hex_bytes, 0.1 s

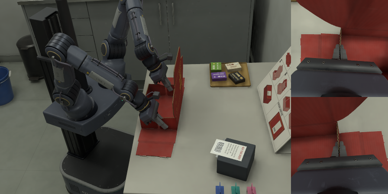R -26 1037 1136, 60 79 -11, -19 0 -98, 3. L 11 1014 1364, 46 88 -11, -22 0 -97, 2. Base. Camera 1885, -6 61 79, 99 10 0

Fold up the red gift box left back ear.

800800800800800800FFC7F77FC8067FF80B800BAC800800800
